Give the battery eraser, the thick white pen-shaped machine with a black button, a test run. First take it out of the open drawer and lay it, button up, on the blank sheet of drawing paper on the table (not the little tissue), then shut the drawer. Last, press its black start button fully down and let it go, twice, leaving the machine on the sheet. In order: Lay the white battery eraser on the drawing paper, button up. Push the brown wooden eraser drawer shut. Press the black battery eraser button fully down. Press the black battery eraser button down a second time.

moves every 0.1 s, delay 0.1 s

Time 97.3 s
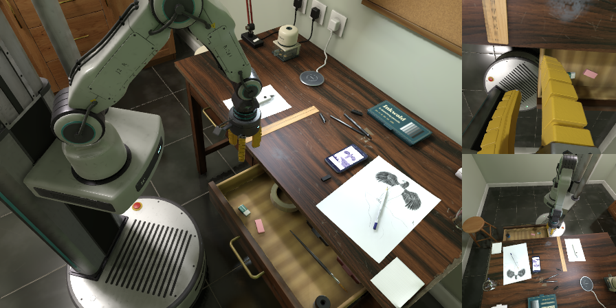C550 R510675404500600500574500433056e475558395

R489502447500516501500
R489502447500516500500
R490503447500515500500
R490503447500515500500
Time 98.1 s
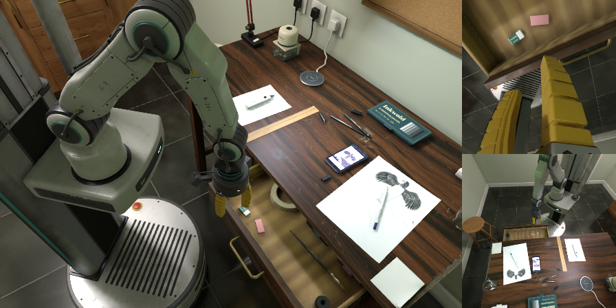C550 R499678358500600500534500406056e473556365

R490507448500516500500
R492515451500515500500
R493526456500513500500
R496538467500510500500
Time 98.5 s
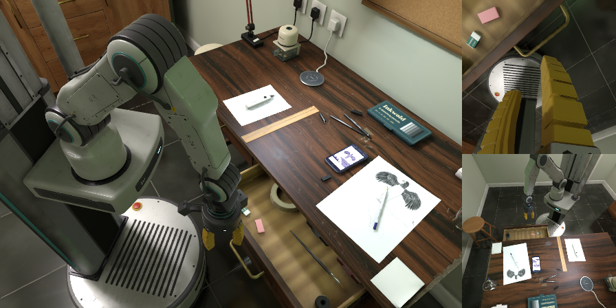C550 R494681336500600500512500401056e470560349

R499547479500506500500
R503548491500503499500
R507544500
R510531506
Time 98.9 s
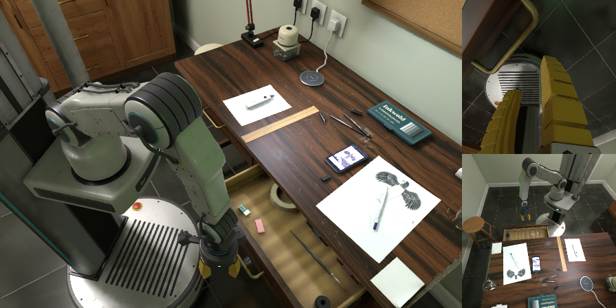C550 R493700326499600501501501400056e476576337

R512515508
R509504506
R504500503500500500500
hold
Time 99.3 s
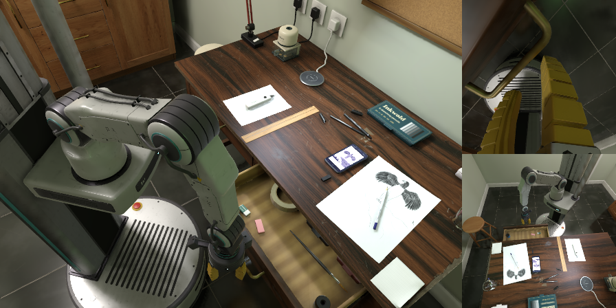C550 R497708328500600500501500400056e481584338

hold
R504500502
R509500505
R517500510
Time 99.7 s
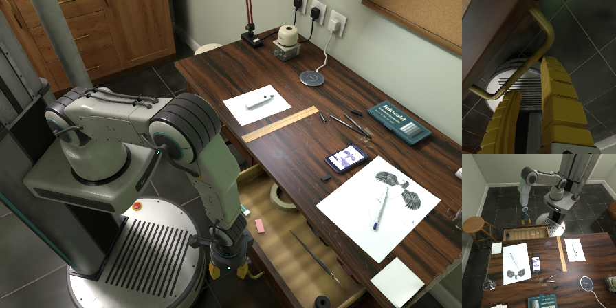C550 R498708329500600500501500400056e482584339

R525500515
R533500520
R538500523
R540500524
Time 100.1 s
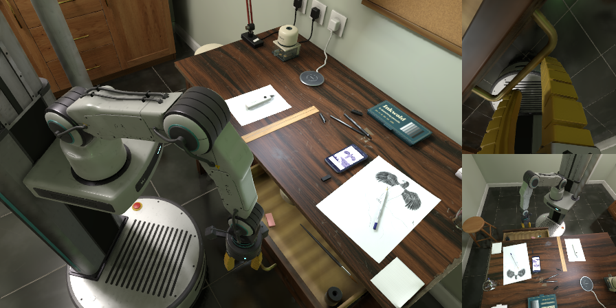C550 R509708336499600500501500400056e486586345

R541500524
R541500524
R541500524
R539500523
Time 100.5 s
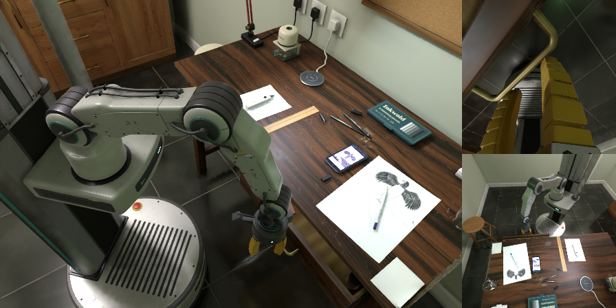C550 R526708346499600500502500400056e492591355

R536500521
R528500516
R520500510
R514500506
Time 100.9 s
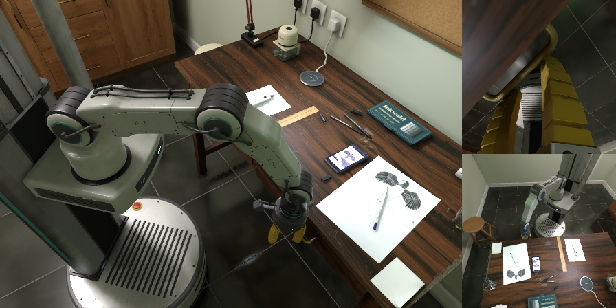C550 R539708353499600500502500400056e496598362

R511500504
R507500502
hold
hold
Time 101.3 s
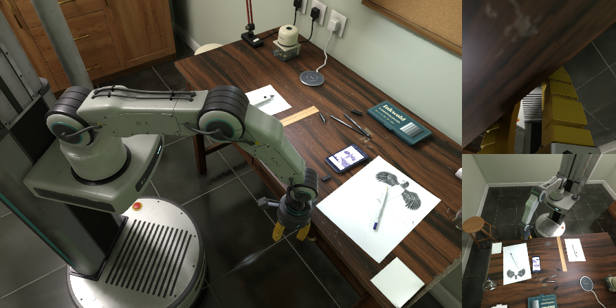C550 R542708355499600500502500400056e497600364

R499499497500501499540
R493496493500501499540
R484486488500502499540
R480473486500501500540
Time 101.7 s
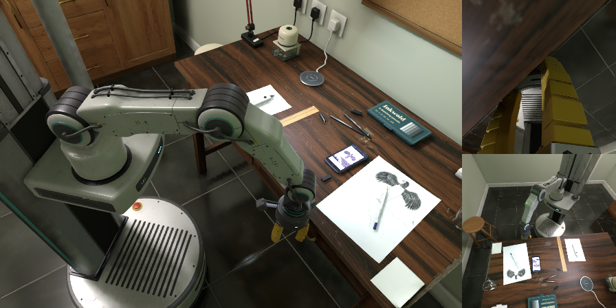C550 R540707353500600500501500400056e496598363

R485459490500500500540
R492451496500500500540
R495447501500500501540
R494450507500499501540
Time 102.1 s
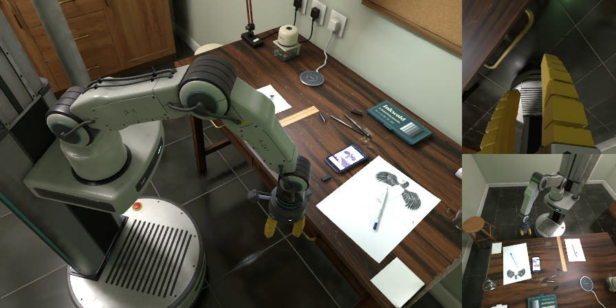C550 R534689350501600500501500400064e490582361

R493462524500496501500
R492477540500493501500
R492489549500492501500
R491496552500492500500
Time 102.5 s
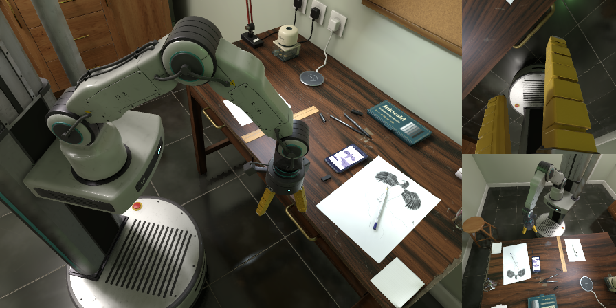C550 R532674363500600500508500400097e484568368

R491499553500492500500
R492499552500492500500
R492499552500492500500
R492499552500492500500
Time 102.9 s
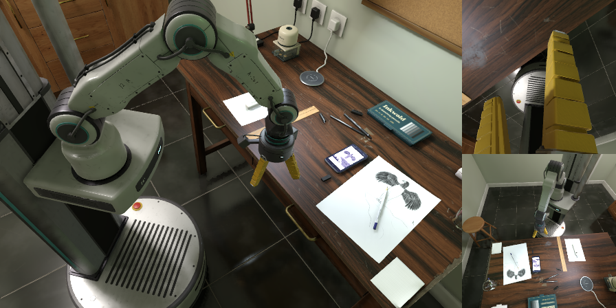C550 R529674386500600500520500402101e483565382

R491499552500491500500
R491499552500491500500
R492499552500492500500
R492499551500492500500
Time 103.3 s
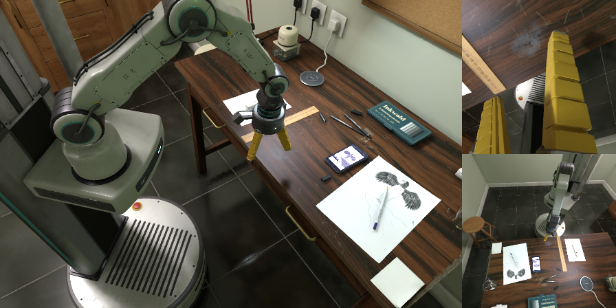C550 R526673410500600500533500406101e481565396

R492498551500492500500
R492499552500492500500
R492499552500492500500
R492499552500491500500
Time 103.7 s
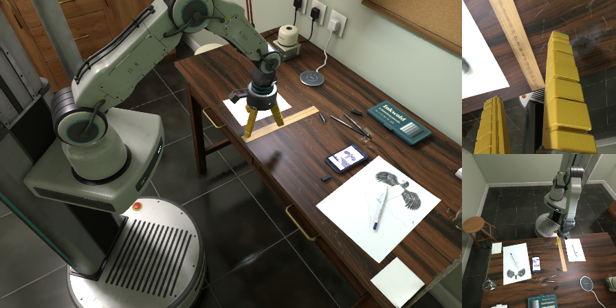C550 R523673433500600500544500410101e479567410

R491499552500492500500
R492499552501492499500
R492498552501492499500
R492500550500492500500
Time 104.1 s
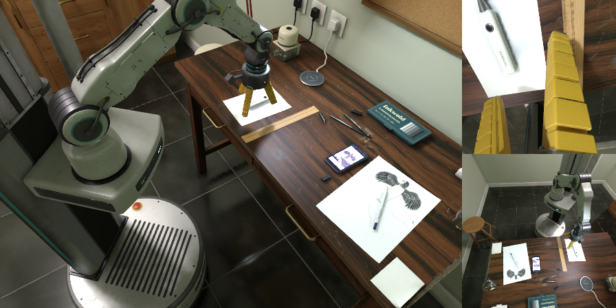C550 R520673457500600500555500417101e476573423

R493509543500493500500
R495517532501495500500
R497518517501497499500
R499514505
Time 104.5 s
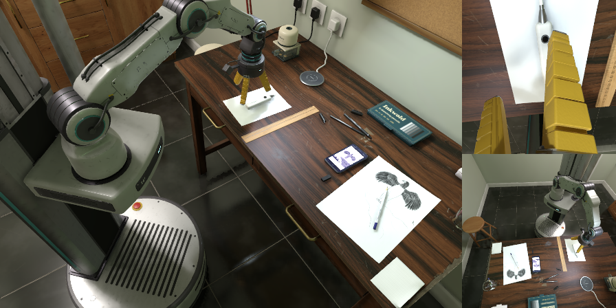C550 R518677474500600500562500422101e474585433

R501508499
R501503499500500500500
R500500499
hold
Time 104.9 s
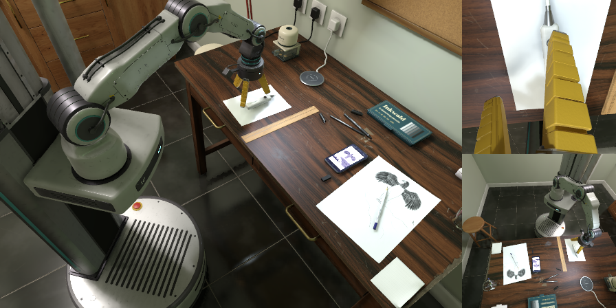C550 R518680475500600500563500422101e475588435

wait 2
R500499498
hold
R500499498
hold
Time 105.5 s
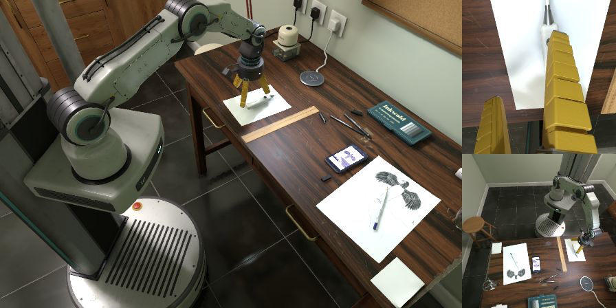C550 R518680474500600500563500422101e475587435

hold
R500504500
R500508501
R500510501
R500510500
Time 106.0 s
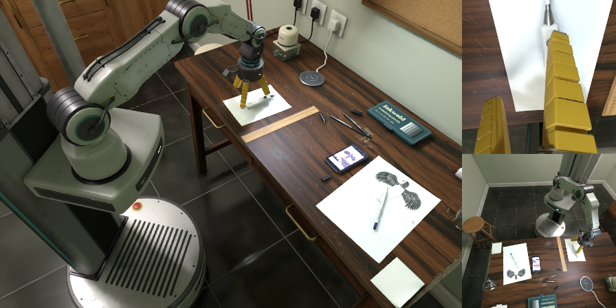C550 R518682474500600500563500422101e475589435

R500509499
R500507499
hold
R499505498
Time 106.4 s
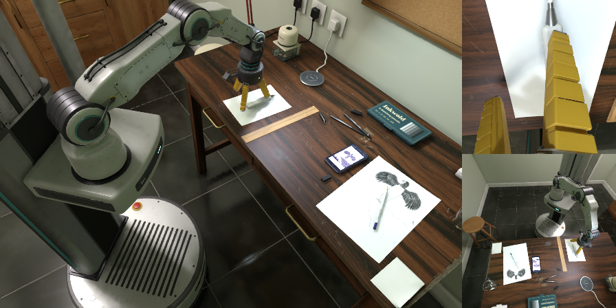C550 R518685475501600501563500422101e476591435

hold
hold
hold
hold
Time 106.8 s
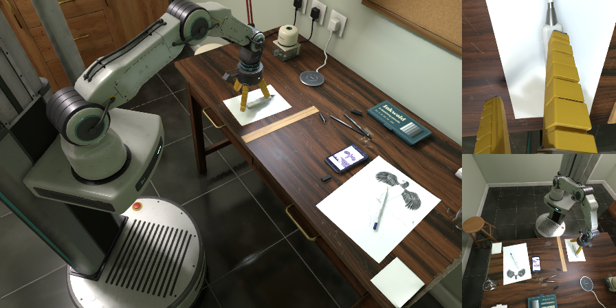C550 R518685475501600501563500422101e476590435

hold
hold
R499498498
R499493498
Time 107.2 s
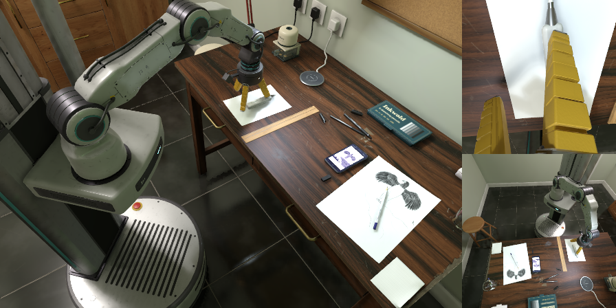C550 R518685475502600501563500422101e475590435

R499490498
R499491498
hold
R500501499
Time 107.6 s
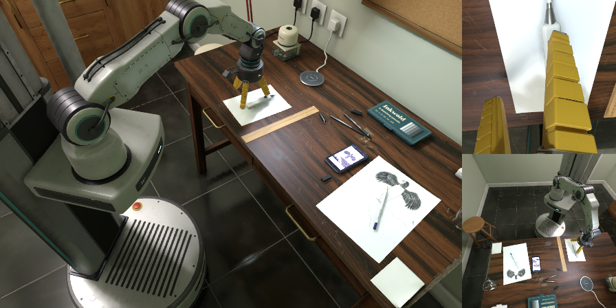C550 R518682475500600500563500422101e475589435

R500505499
R500508499
R500509499
R500508499
